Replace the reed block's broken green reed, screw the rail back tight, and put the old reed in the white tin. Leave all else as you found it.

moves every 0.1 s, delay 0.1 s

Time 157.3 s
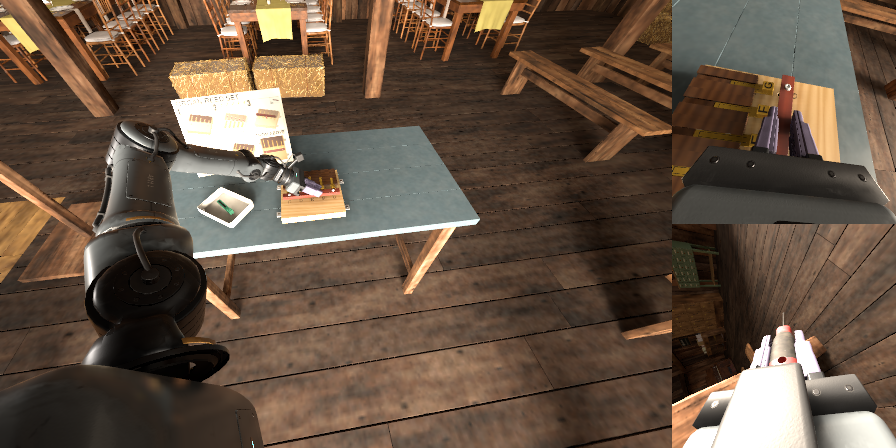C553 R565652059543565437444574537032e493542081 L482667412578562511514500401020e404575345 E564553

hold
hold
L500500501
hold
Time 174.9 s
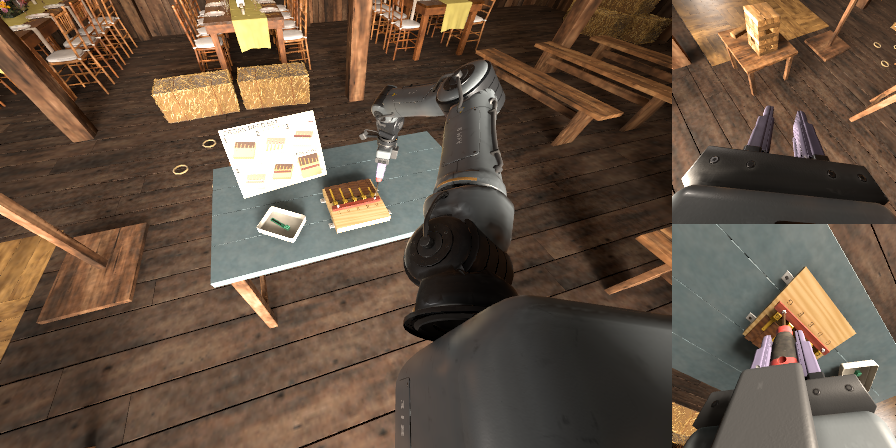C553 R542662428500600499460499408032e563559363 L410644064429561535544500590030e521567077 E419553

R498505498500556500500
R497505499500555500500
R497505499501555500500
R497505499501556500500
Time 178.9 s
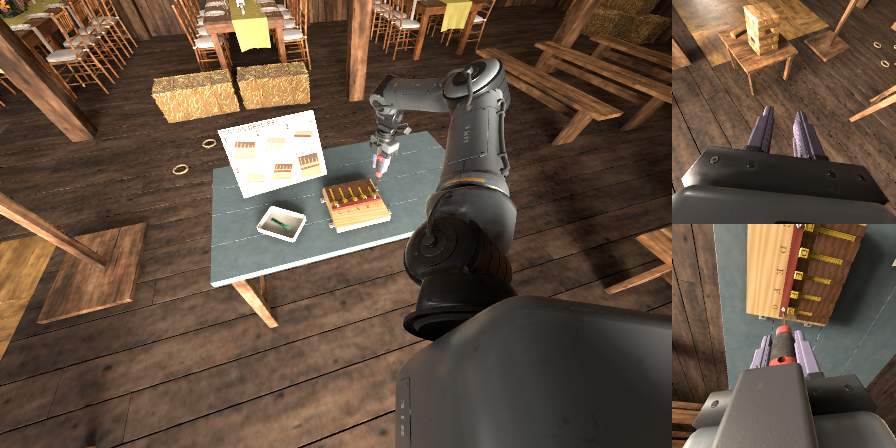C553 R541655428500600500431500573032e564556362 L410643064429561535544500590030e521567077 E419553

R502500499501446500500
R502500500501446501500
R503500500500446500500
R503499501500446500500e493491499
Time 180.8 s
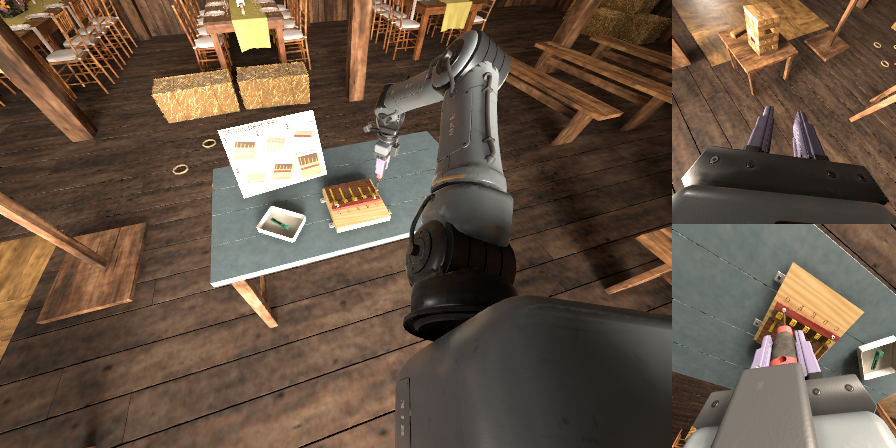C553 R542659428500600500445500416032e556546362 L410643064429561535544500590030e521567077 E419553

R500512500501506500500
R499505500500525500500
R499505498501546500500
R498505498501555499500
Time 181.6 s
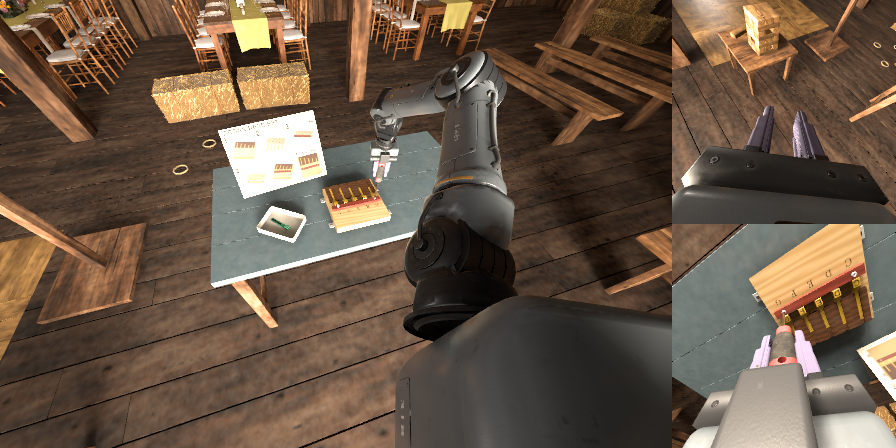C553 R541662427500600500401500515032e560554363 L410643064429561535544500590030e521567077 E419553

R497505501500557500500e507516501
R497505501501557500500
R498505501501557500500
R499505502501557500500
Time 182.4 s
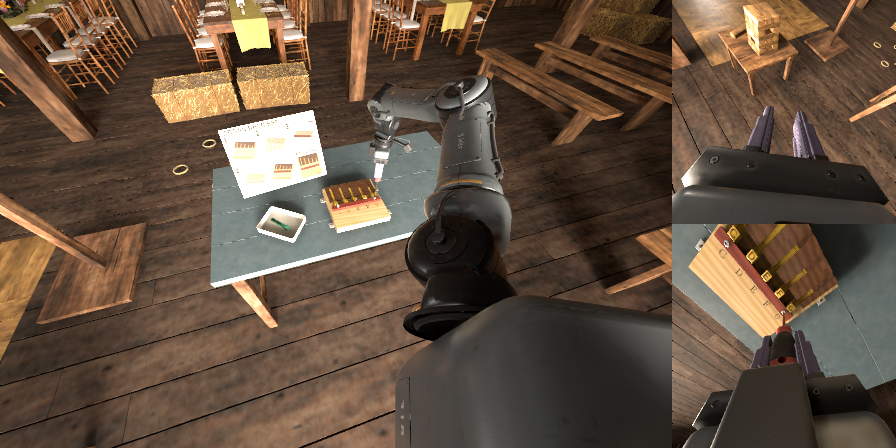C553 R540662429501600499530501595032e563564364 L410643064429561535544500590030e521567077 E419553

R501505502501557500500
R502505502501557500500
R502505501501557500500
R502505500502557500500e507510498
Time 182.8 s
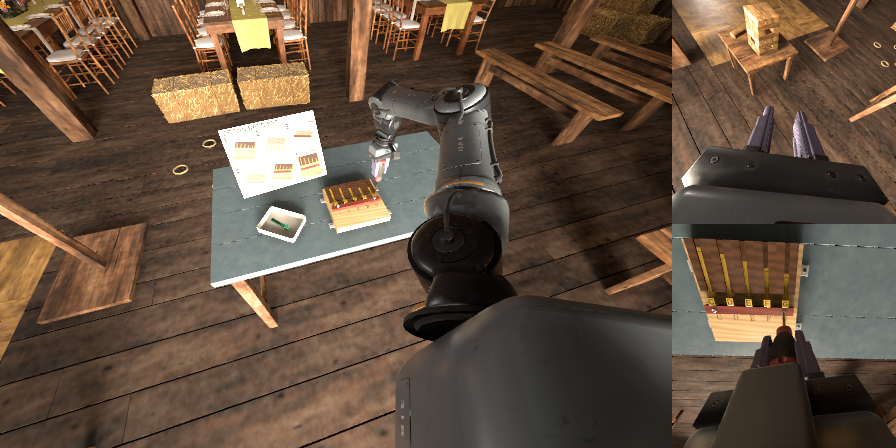C553 R541662430500600499592500538032e563567364 L410643064429561535544500590030e521567077 E419553

R502505500502557500500
R502505499501557500500
R502503499501553500500
R501494499501533500500
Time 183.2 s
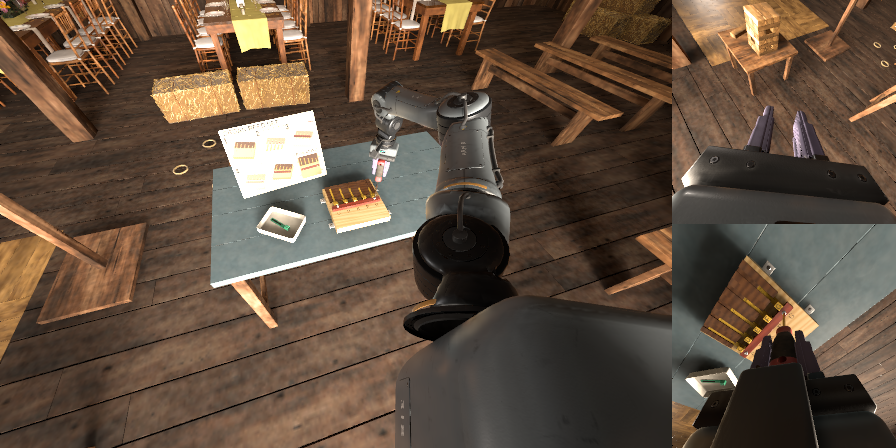C553 R542662430501600499590499456032e565571364 L410644064429561535544500590030e521567077 E419553

R501485500501508501500
R500482501500479501500
R499487501500457500500
R497494500500448500500
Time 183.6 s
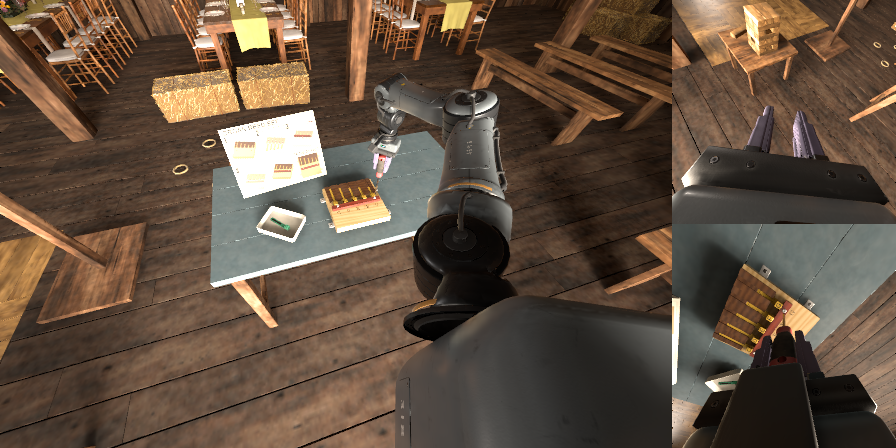C553 R542657430500600500592500460032e567570363 L410643064429562535544500590030e521567077 E419553

R497499500500446500500
R498500500500446500500e496497501
R498500500500446500500
R498500499500446500500
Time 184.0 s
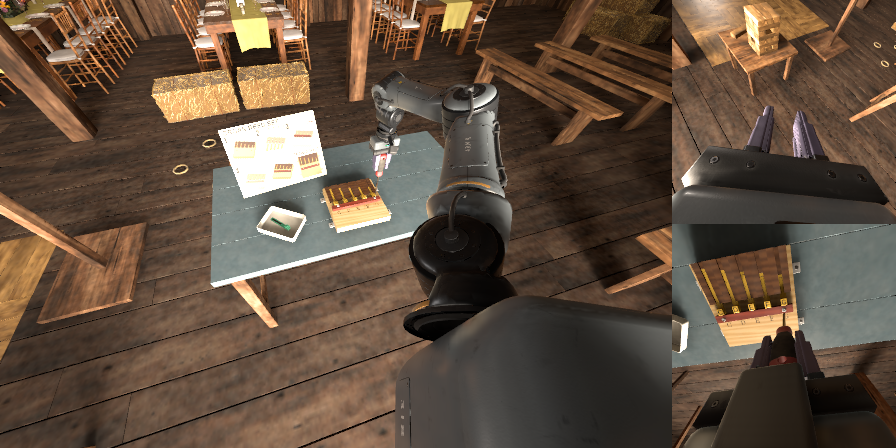C553 R541656430500600500592500540032e566567364 L410643064429561535544500590030e521567077 E419553

R498500498500446500500
R498500498501446500500
R499499498501446500500
R500499498500446500500
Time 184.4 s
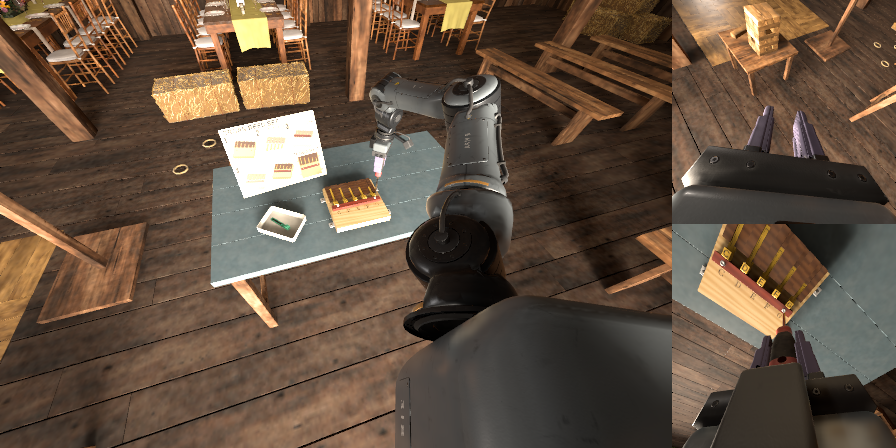C553 R540656429500600500532500595032e565563363 L410643064429561535544500590030e522567077 E419553

R500500498500446500500
R500500498500446500500e499492499
R501500498500446500500
R501500498500446500500
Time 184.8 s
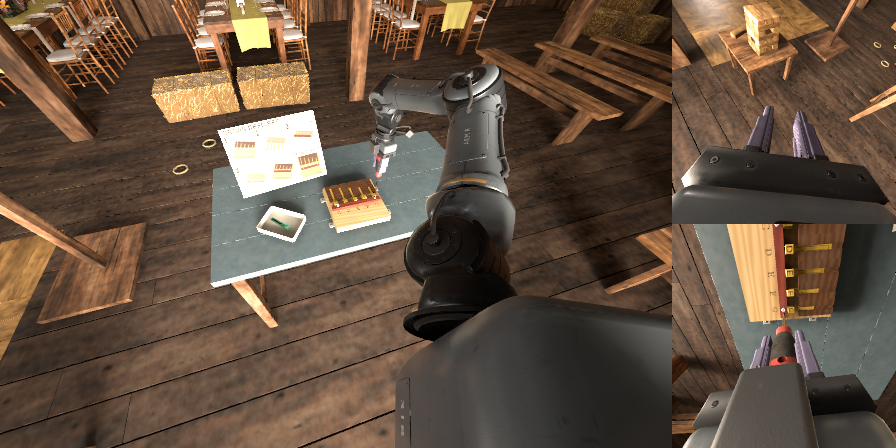C553 R540656428500600500452500588032e564559363 L410643064429562535544500590030e521567077 E419553

R502500498500446500500
R502500498500446500500
R503500499501446500500
R503499500501446500500e496490499
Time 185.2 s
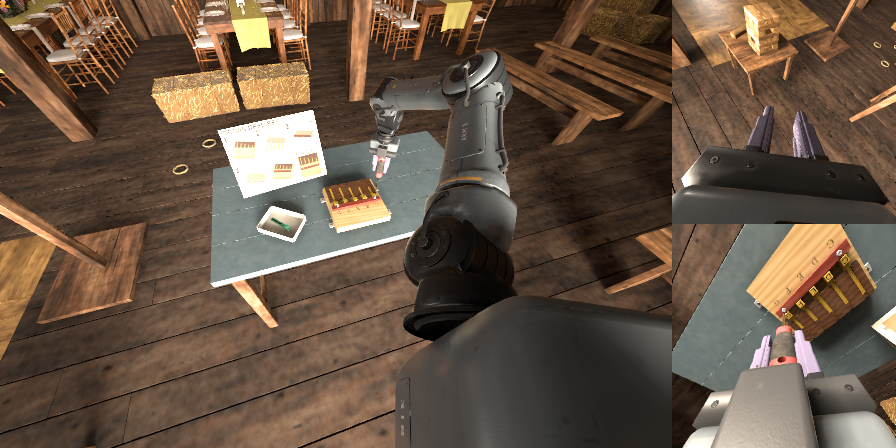C553 R541656427500600500403500523032e563554362 L410643064429561535544500590030e521567077 E419553

R502499500500446500500
R502500501500446500500
R503500501500448500500
R502500501500456500500
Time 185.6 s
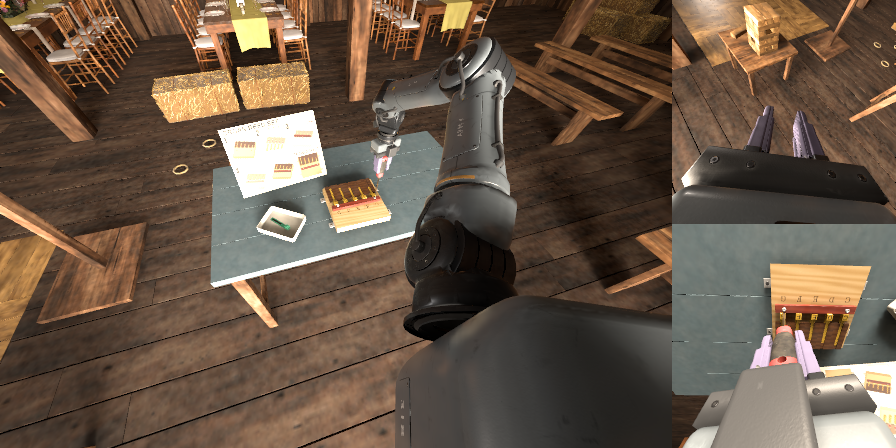C553 R542656427501600500417501444032e560549362 L410643064429561535544500590030e521567077 E419553

R501499502500468500500
R500499501500483500500
R500500500500494500500
R501500500
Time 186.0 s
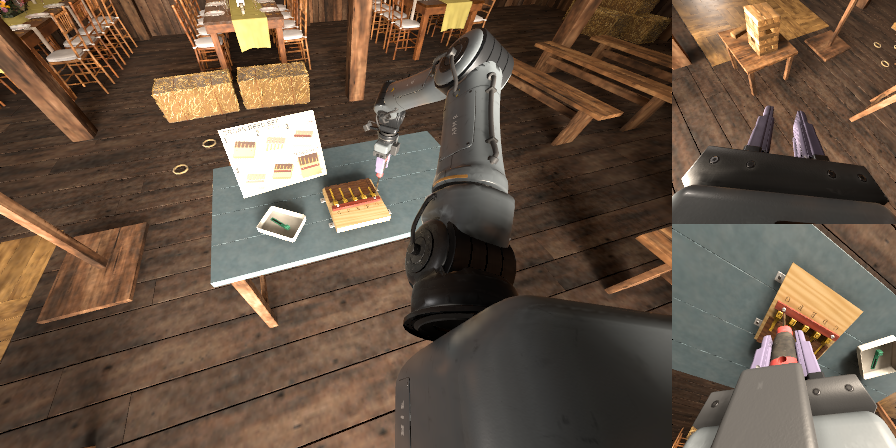C553 R542656428500600500446501416032e557546362 L410643064429561535544500590030e521567077 E419553

hold
hold
hold
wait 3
R500511500500501500500
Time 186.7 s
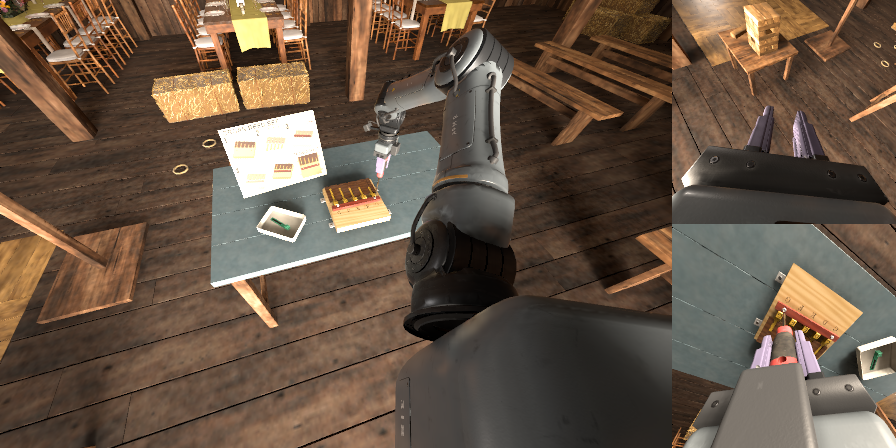C553 R543656428500600500446500416032e557546362 L410643064429561535544500590030e521567077 E419553

R500520500500502501500
R500519499500502501500
R500512500500506500500
R499506499500526500500
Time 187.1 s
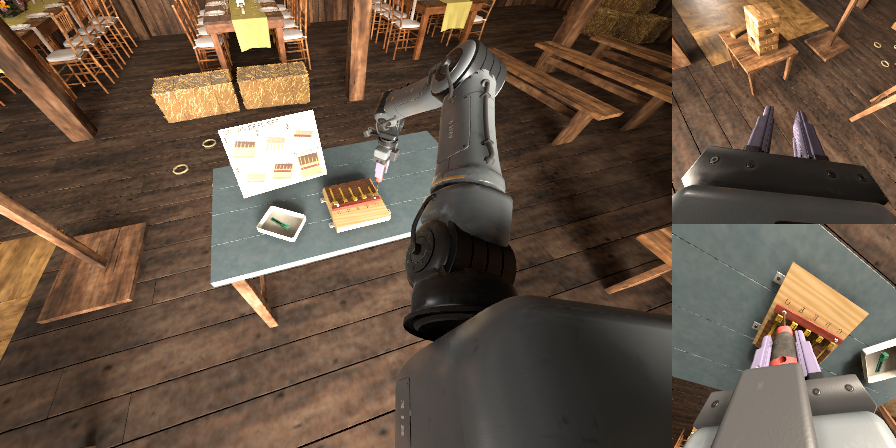C553 R543662428499600500443500418032e557550363 L410643064429561535544500590030e521567077 E419553

R498506498500546499500
R497506497500555499500
R497506498501557499500e511514500
R497506498501557500500e512515500
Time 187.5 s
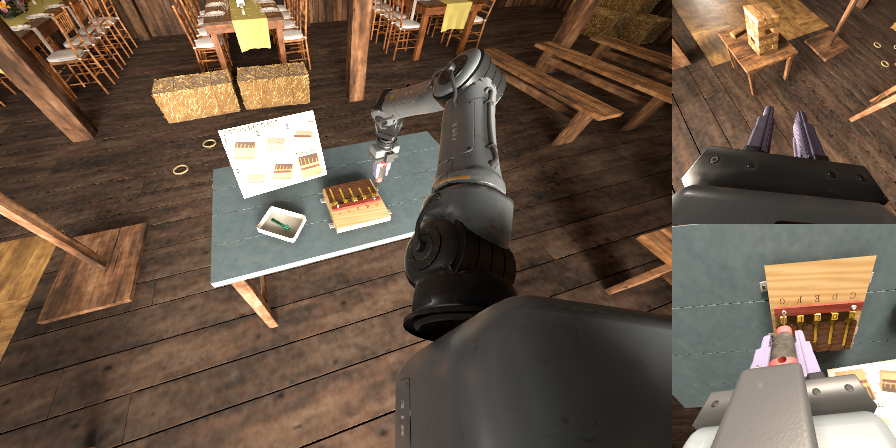C553 R542662427500600499404500472032e559553363 L410644064429561535544500590030e521567077 E419553

R497506499500557500500
R497506500500557500500
R497506500501557500500
R497506500501557500500
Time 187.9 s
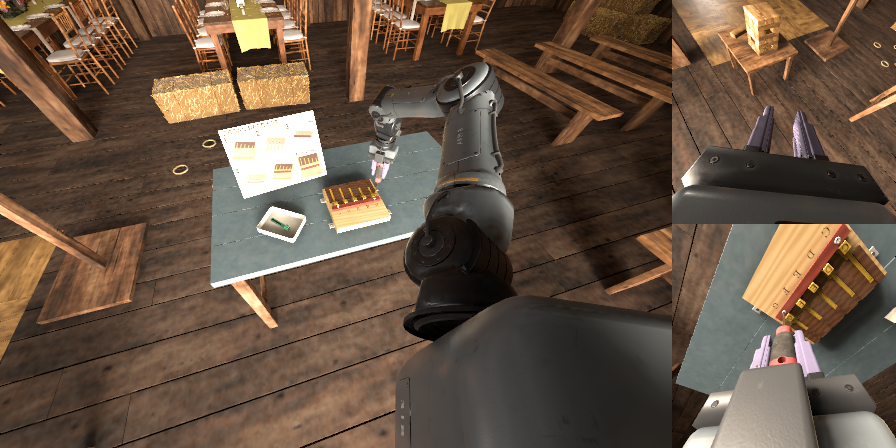C553 R541662428500600499417501555032e562559363 L410643064429561535544500590030e521567077 E419553

R497506501500557500500
R498506502500557500500
R498506501501556500500
R499506501501556500500
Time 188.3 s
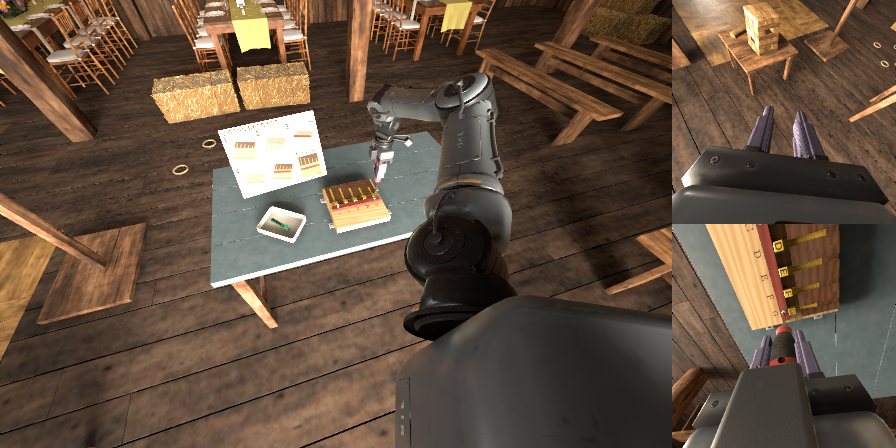C553 R540662429500600499488501599032e563563364 L410643064429561535544500590030e521567077 E419553

R500505502501557501500
R500505502501557501500
R500505502501557500500e504511500
R501505502501557500500
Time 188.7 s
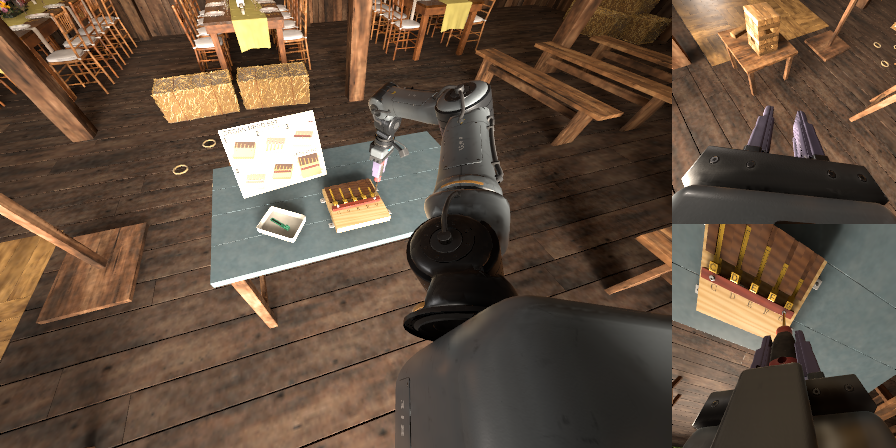C553 R541662429500600499568500574032e563566364 L410643064429561535544500590030e521567077 E419553

R501505501501557500500
R502505500501557500500
R502505500501557500500
R502505499501557500500
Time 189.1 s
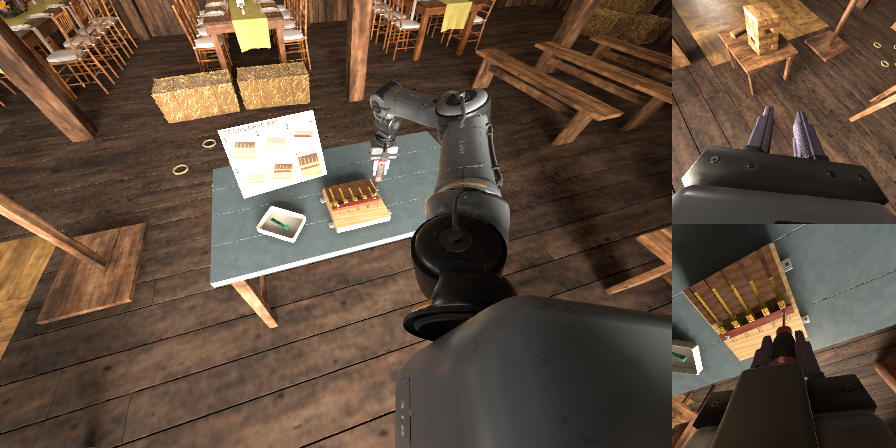C553 R542662430500600499600499496032e564570364 L410643064429561535544500590030e522567077 E419553

R502503499501553500500
R501495499501533501500
R501485500501509501500
R500483501500482500500
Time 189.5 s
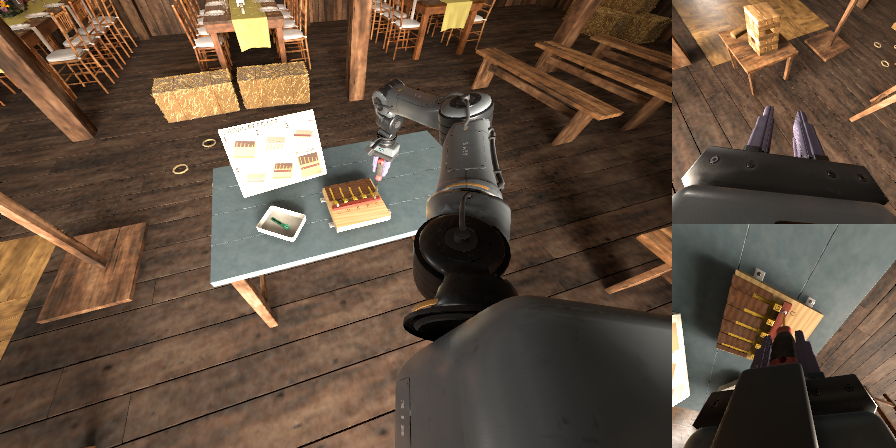C553 R542660430500600500580500440032e565571364 L410643063429561535544500590030e522567078 E419553

R498488501500462500500
R496494500500452500500
R498498500500448500500
R498499500500447500500
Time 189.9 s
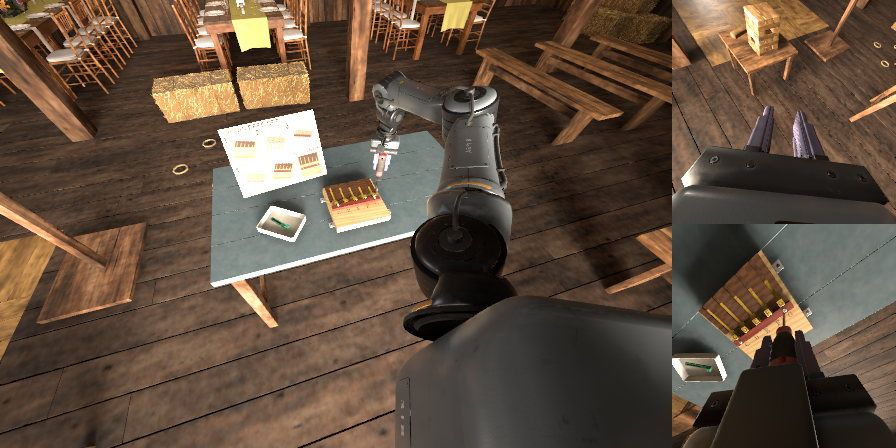C553 R541656430500600500600500494032e566568364 L410643063429562535544500590030e522567078 E419553

R497500499500446500500
R498500499500446500500
R498500499500446500500
R498500498500446500500
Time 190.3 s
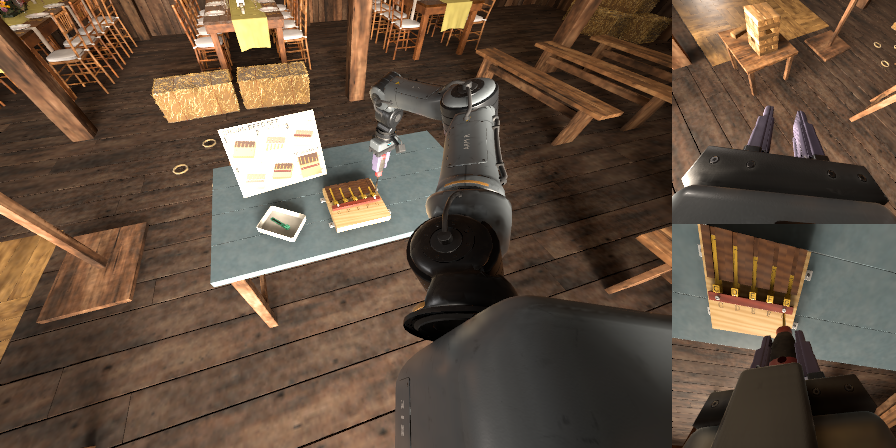C553 R540656430500600500572500569032e565565364 L410643064429561535544500590030e522567078 E419553

R499500497500446500500
R500500497500446500500
R500499498500446501500
R500500498500446501500
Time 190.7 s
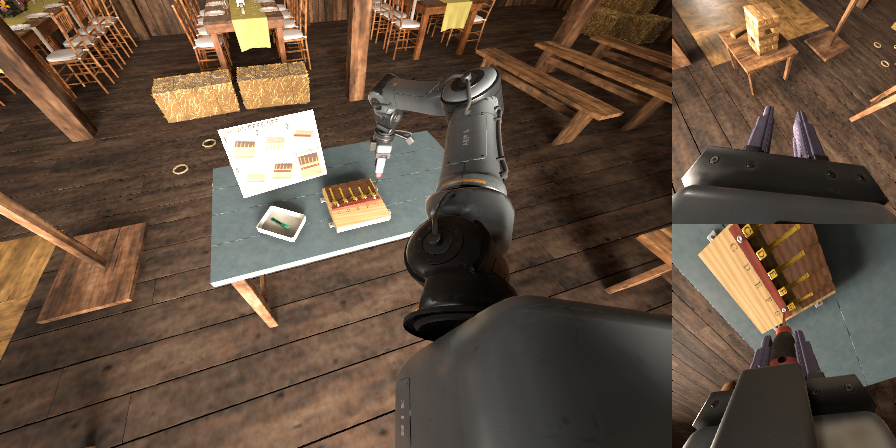C553 R540656428500600500497500600032e564560363 L410643064429561535544500590030e522567077 E419553

R501500498501446500500
R502500498501446500500e501491498
R502500498500446500500
R502499499500446500500
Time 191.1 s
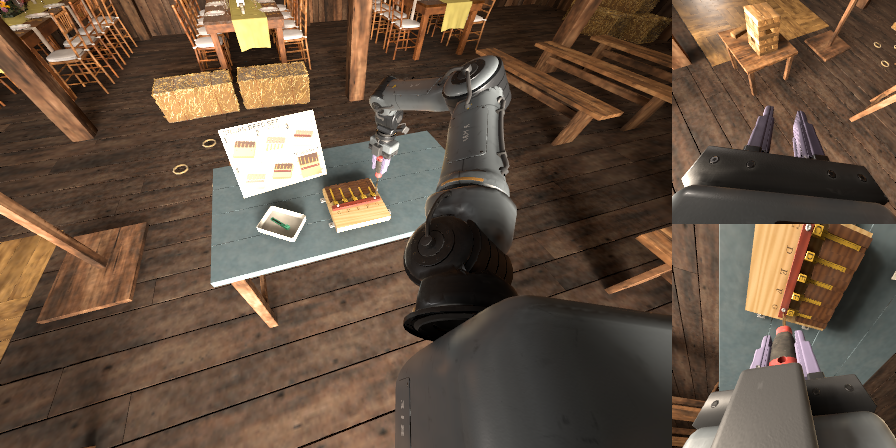C553 R540656427500600500424500565032e564556362 L410643064429561535544500590030e522567077 E419553

R503499499500446500500
R503500500500446501500
R503500500500446501500
R503499501501446500500
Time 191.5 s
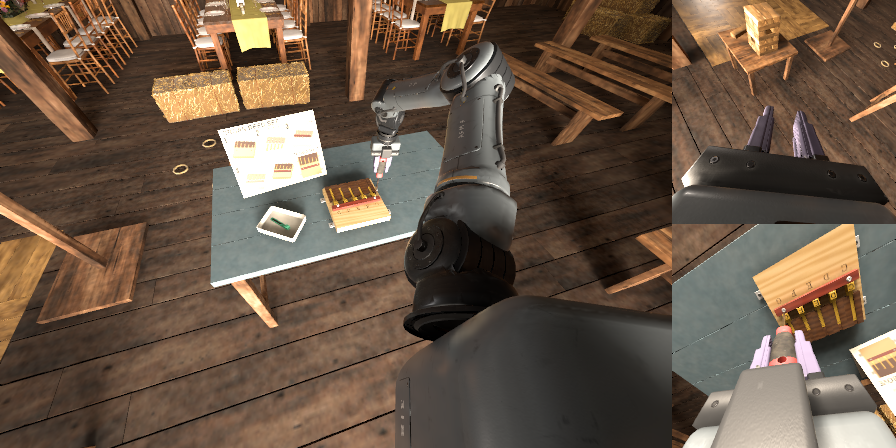C553 R542656427500600500401500488032e561551362 L410643064429561535544500590030e521567077 E419553

R502500501501447500500
R501500501500454500500
R501499502500464500500
R501500501500478500500
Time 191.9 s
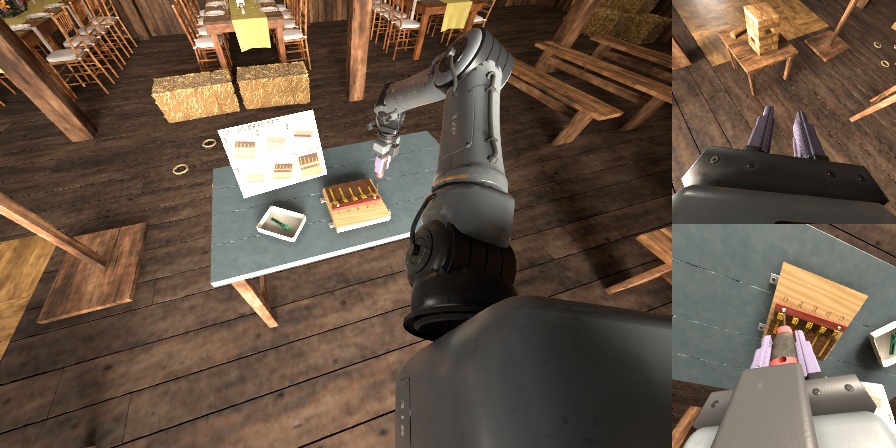C553 R542656428500600500435500424032e557546362 L410643064429561535544500590030e521567077 E419553

hold
R501500500500499500500
hold
R500499500500500500500
R500500500
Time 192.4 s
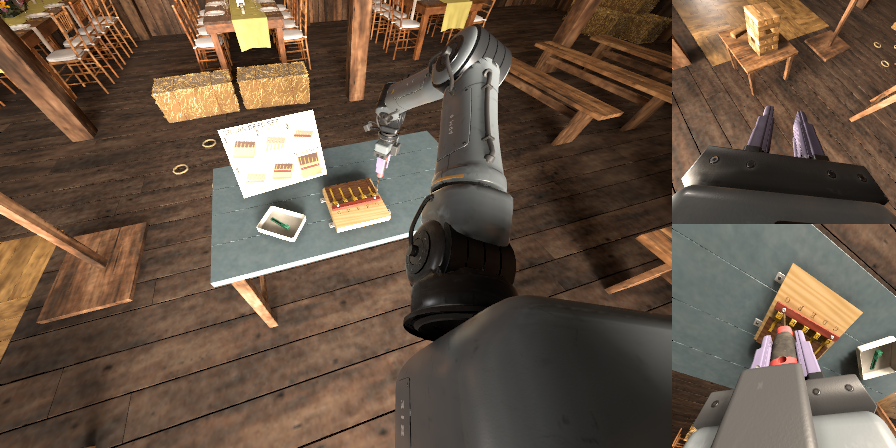C553 R543656428500600500446500416032e555545362 L410643064429561535544500590030e521567077 E419553

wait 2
R500510500
R500519500500501500500
R499518499500502500500
R499511500500506500500
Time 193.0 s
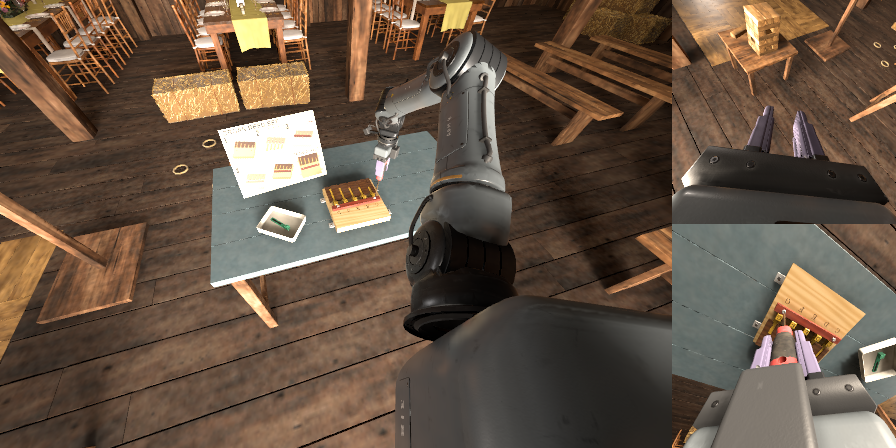C553 R543660428500600500445500416032e555548363 L410643064429561535544500590030e521567077 E419553

R499506499500526500500
R498506498500546500500
R498506498501555500500e513514501
R497506498501557500500
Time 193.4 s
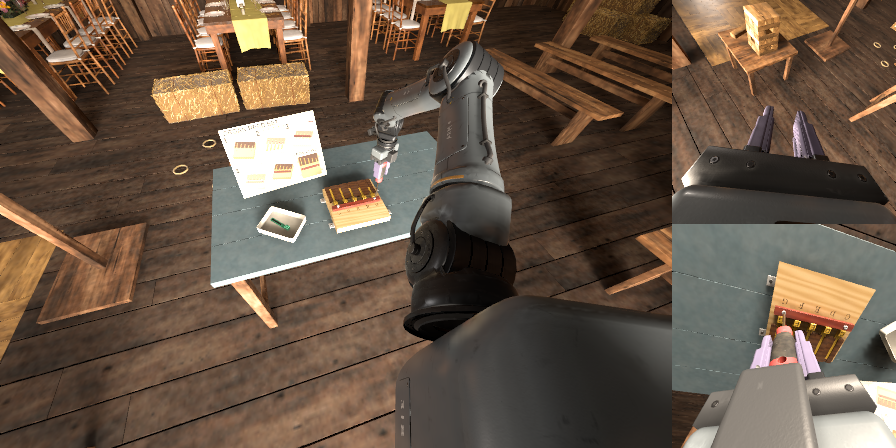C553 R542662428500600499418499443032e557551363 L410643064429561535544500590030e521567077 E419553

R497506498501557499500
R497505499500557500500
R497505500500557500500
R497505500500557500500
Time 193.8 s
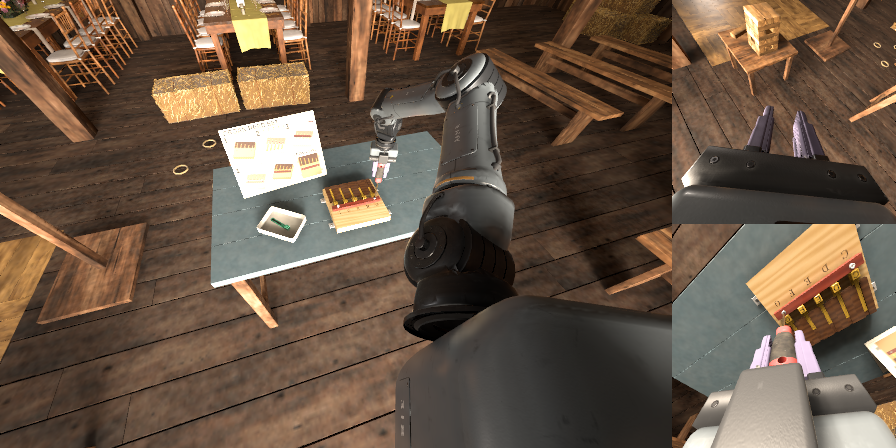C553 R541662427500600500403500525032e561556363 L410643064429561535544500590030e521567077 E419553

R498505500500557500500
R498505501500557500500
R498505501500557500500
R499505501501557500500
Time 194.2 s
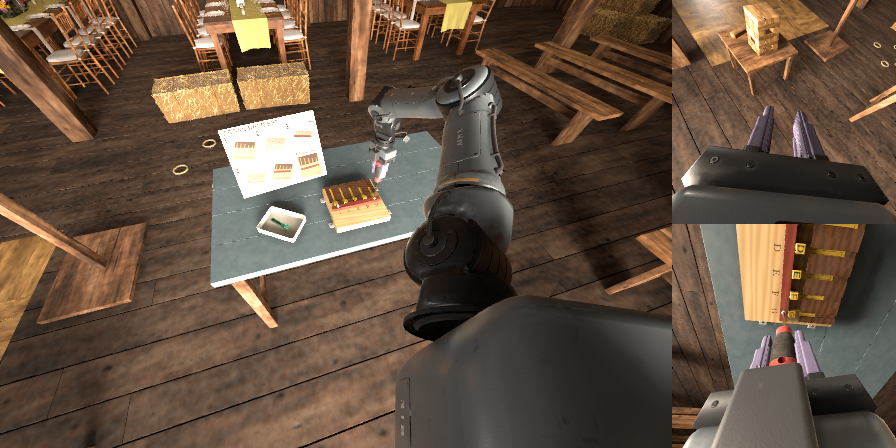C553 R540662428500600499457501590032e562560364 L410643064429561535544500590030e521567077 E419553

R499505501501557500500
R500505502500557501500e502514501
R501505502500557501500
R501505501501557500500
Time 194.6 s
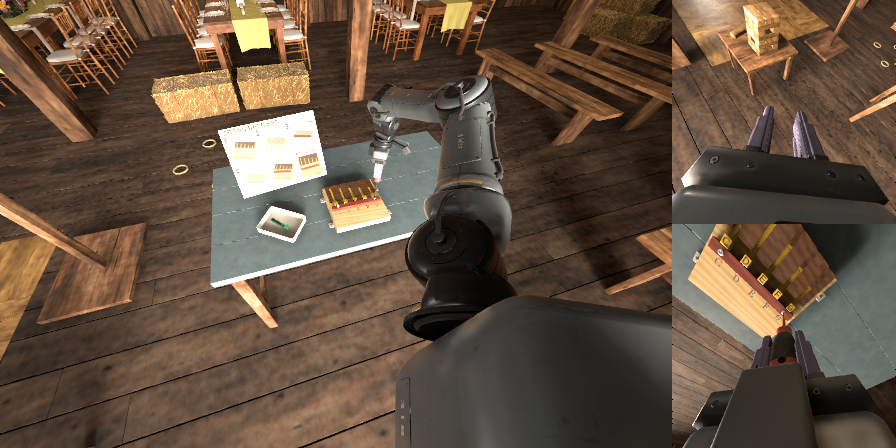C553 R540662429500600499541500591032e563565364 L410643064429561535544500590030e521567077 E419553

R501505501501557500500
R501505501501557500500
R502505500501557500500
R502505500501557500500
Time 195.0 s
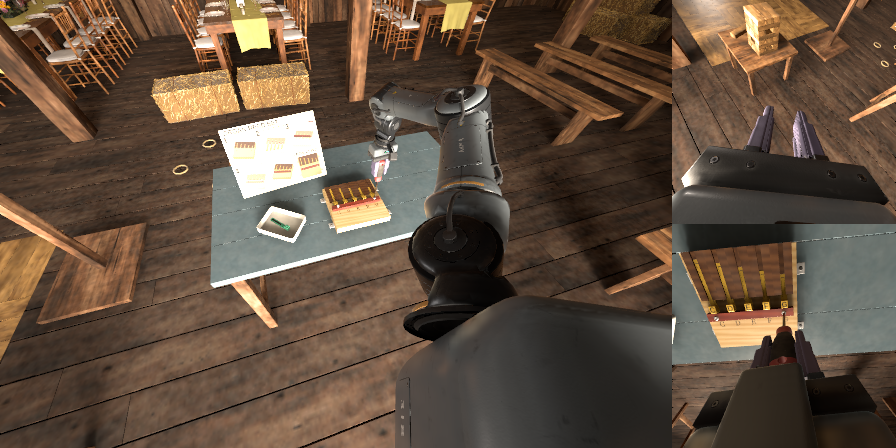C553 R541663430501600499596500528032e563568364 L410644064429561535544500590030e521567077 E419553

R502505499501557500500
R502503499501553500500
R501494499501533501500
R500485500501508501500
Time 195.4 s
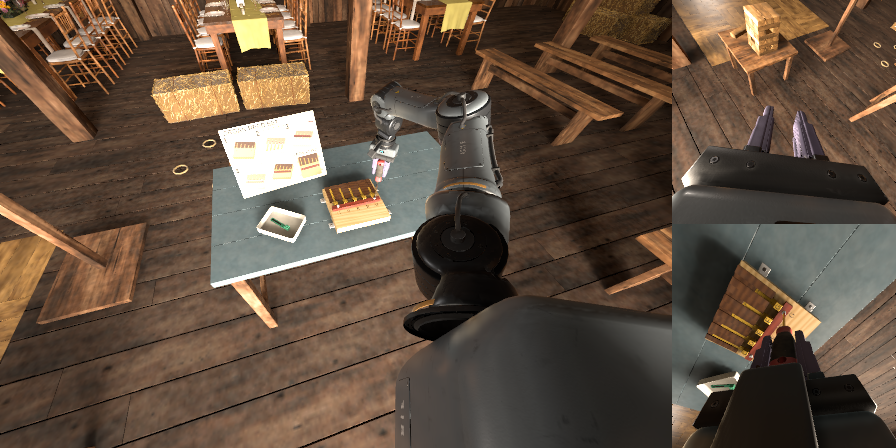C553 R542663430501600499585499447032e565571364 L410643064429561535544500590030e521567077 E419553

R500483501500479500500e504496499
R499487501500457500500e498497500
R497494500500448500500
R497499500500446500500
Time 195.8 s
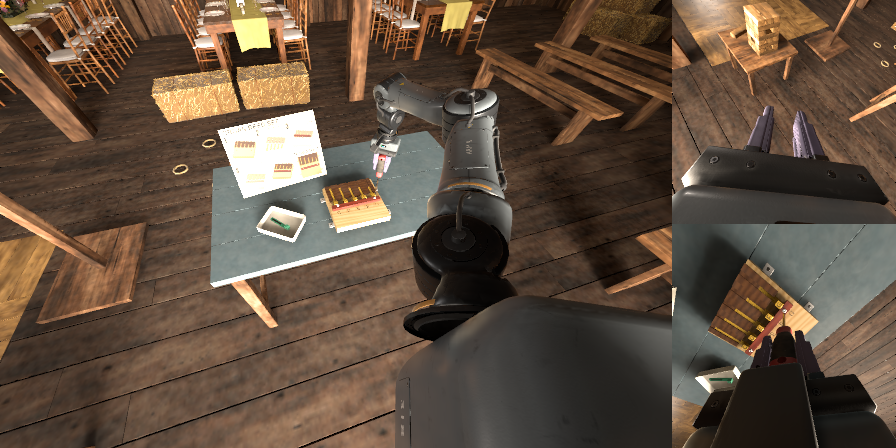C553 R542656430500600500595500469032e566569363 L410643064429561535544500590030e522567077 E419553

R497500500500446500500
R497499500500446500500
R499500499500446500500
R498500498500446500500
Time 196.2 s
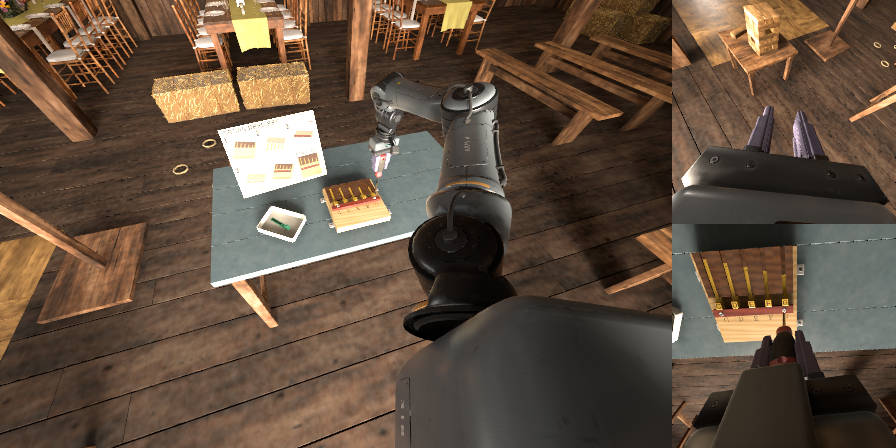C553 R541656430500600500587500549032e565566364 L410643064429561535544500590030e521567077 E419553

R499500498500446500500
R499500498500446500500
R499500498500446501500
R501500497501446500500e502491498
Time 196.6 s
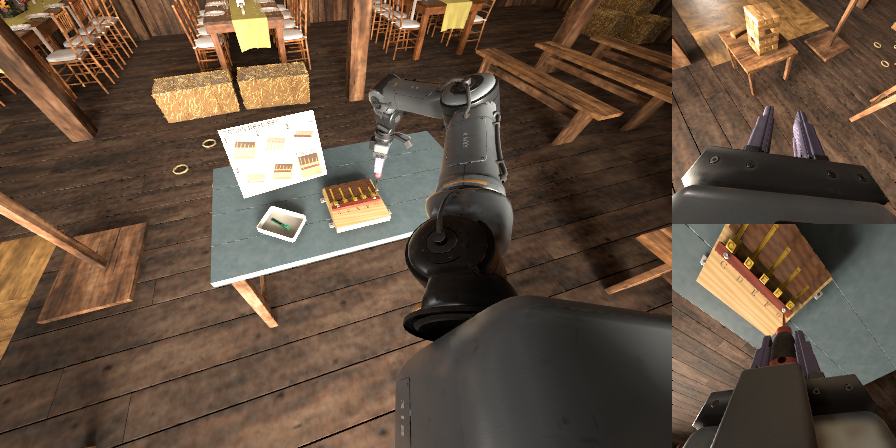C553 R540656429500600500522500597032e564562363 L410643064429561535544500590030e521567077 E419553

R501500497501446500500
R501500498500446500500
R502499499500446500500
R502499498500446500500
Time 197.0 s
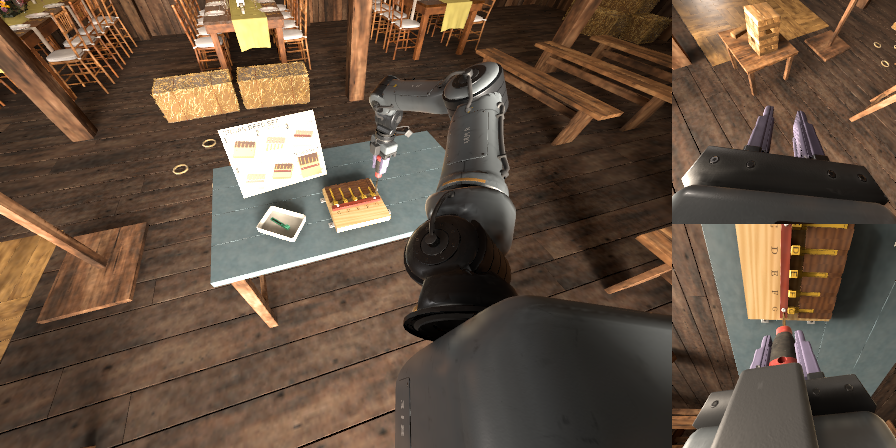C553 R540656428500600500443500582032e564558363 L410643063429561535544500590030e521567077 E419553

R502500498500446500500
R502500499500446501500e496491499
R502500500500446501500
R503500501500446500500
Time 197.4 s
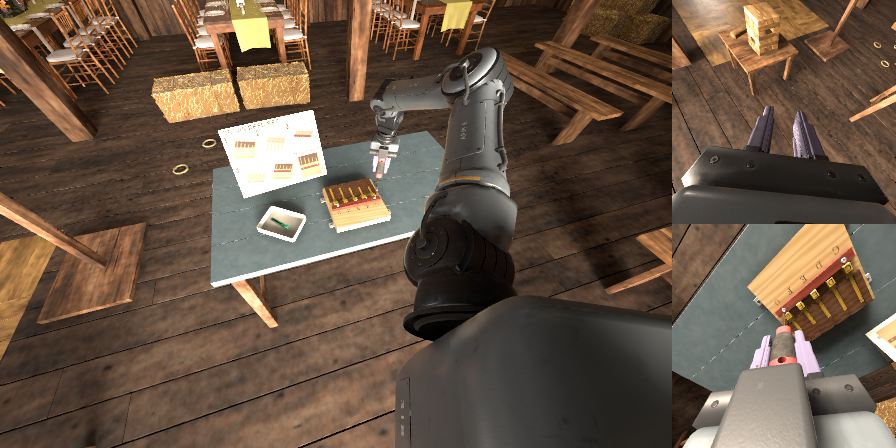C553 R541656427500600500401500513032e562552362 L410643064429561535544500590030e521567077 E419553

R503499501501446500500
R502499501501447501500
R502500501500456500500
R501500502500468500500
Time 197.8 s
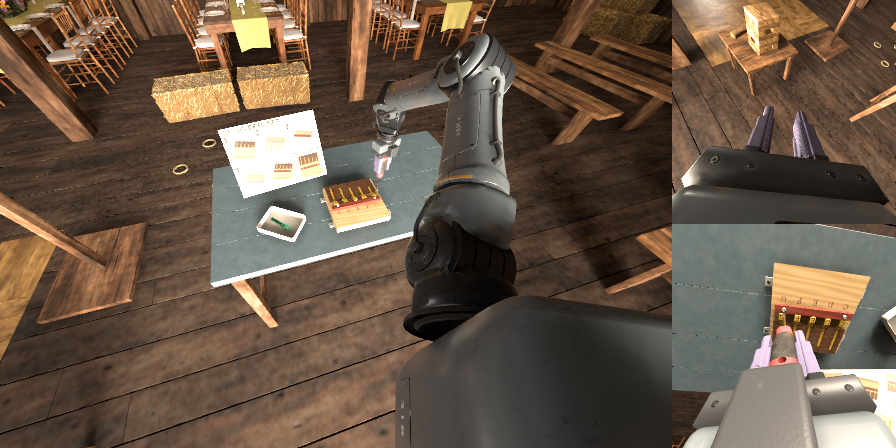C553 R542656427500600500423500436032e559547362 L410643064429561535544500590030e521567077 E419553

R500499501500483500500
R501499500500495500500
hold
hold
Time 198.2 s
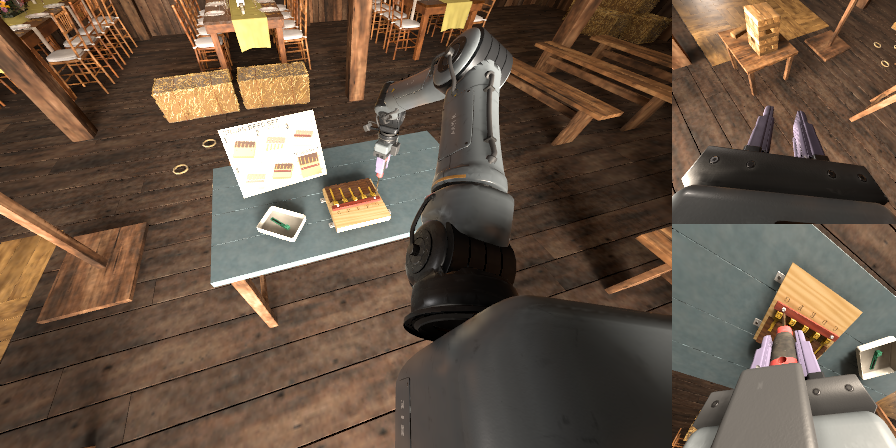C553 R542656428500600500446500416032e556546362 L410643064429561535544500590030e522567077 E419553

hold
R500500500500500500500
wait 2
R499511500500501500500
R499520500500502500500
R500518500500502500500
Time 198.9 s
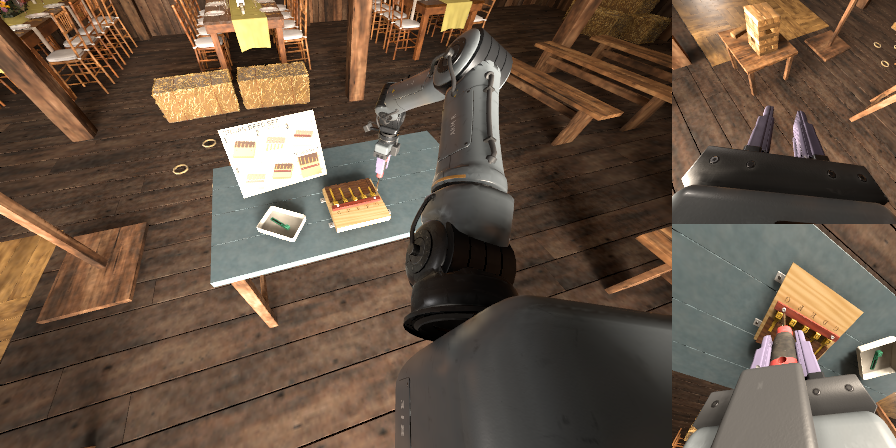C553 R542658428500600500445500416032e556547362 L410643064429561535544500590030e521567077 E419553

R500511501500506500500
R499506499500525500500
R498506498501546499500e511512501
R497506498501555499500
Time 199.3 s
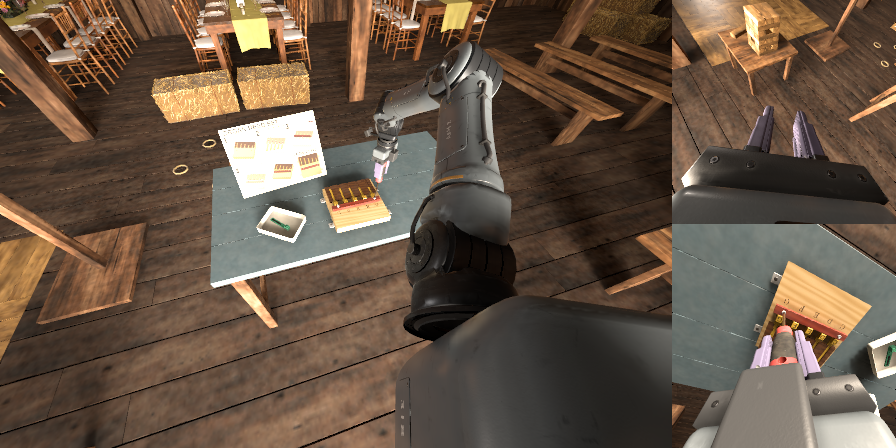C553 R542662428500600499431499428032e556551363 L410643064429561535544500590030e521567077 E419553

R497506498501557500500
R498506499501557500500
R497506499500557500500
R497506500500557500500
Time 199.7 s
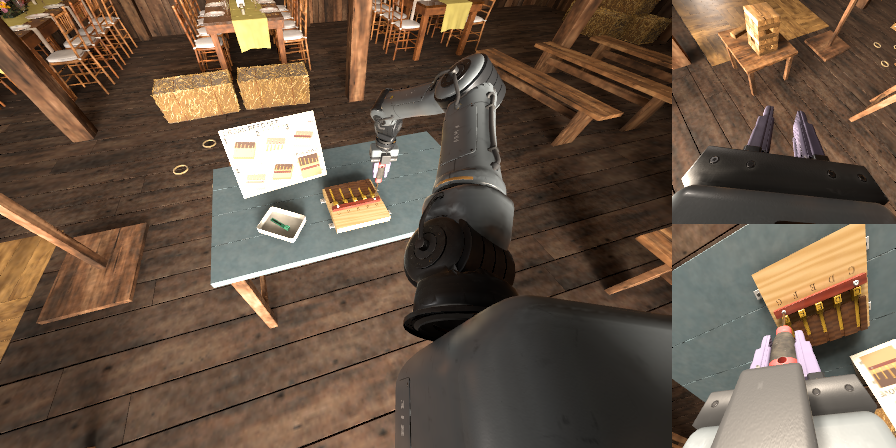C553 R541663428500600500400500504032e561556363 L410644064429561535544500590030e521567077 E419553

R497506500501557500500
R498506500501557500500
R498506501501557500500
R498506502501557500500e503514501
